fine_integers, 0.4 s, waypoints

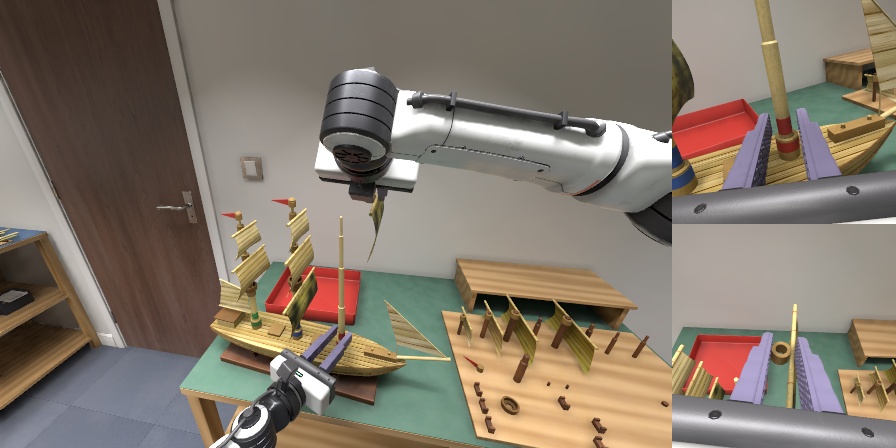R 607 -149 486, 80 -31 -51, -39 -92 -6, 26. L 606 -91 133, 74 -66 -9, -66 -75 0, 30. Base. Camera 161 -14 623, 91 -14 -40, -15 -99 0
60703,-14873,48594,25506,-5696,14720,2638,60604,-9106,13282,18861,-7198,17303,2956,0,0,0

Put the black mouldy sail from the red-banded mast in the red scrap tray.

64722,-24731,39054,27584,-5339,17139,0,54838,-2158,13786,18864,-7200,17297,2956,-1,3,-1
